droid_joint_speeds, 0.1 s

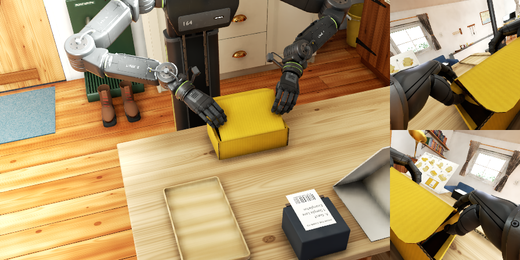R joints 67 54 -86 115 18 -31 84, 552 -88 102, 28 47 -84, 88 22 42, 36, tips 13 15 105, 18 63 105, 4 64 105, -11 62 102, -23 64 92. L joints 62 53 -78 110 33 -26 65, 560 86 103, 23 -50 -84, -86 29 -41, 34, tips 12 -17 104, 18 -62 105, 4 -64 105, -10 -61 102, -24 -62 92. Torso joints 670. Base. Camera 1565 -389 896, -77 17 -62, 27 96 -7

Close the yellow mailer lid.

[0.01, -0.01, 0.00, -0.01, 0.01, 0.00, 0.00, 0.74, -0.015, 0.038, -0.004, 0.001, -0.011, 0.001, 0.000, 0.000, 0.000, 0.000, 0.000, 0.000, 0.001, -0.031, 0.000, 0.01, 0.00, -0.01, -0.01, 0.01, 0.01, 0.00, 0.86, 0.000, 0.000, 0.000, 0.000, 0.000, 0.000, 0.000, 0.000, 0.000, 0.000, 0.000, 0.000, 0.000, 0.000, 0.000, -0.002, 0.000, 0.000, 0.00]
